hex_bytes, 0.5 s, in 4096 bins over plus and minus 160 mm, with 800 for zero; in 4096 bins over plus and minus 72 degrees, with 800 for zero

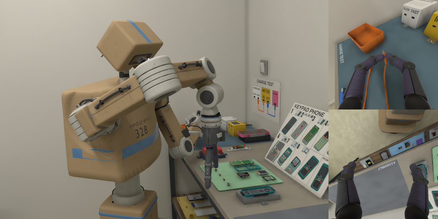R 122 394 913, 0 100 0, 30 0 95, 126, tips 0 -74 146, 0 74 147. L 180 533 1874, 22 48 85, 95 11 -30, 0, tips 0 12 148, 0 -4 144. Base. Camera 581, -1 21 98, 100 5 0

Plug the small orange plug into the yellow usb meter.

800800800800800800000800800800800800800A0996E7E3798905B07FFF800800800800800800800800800
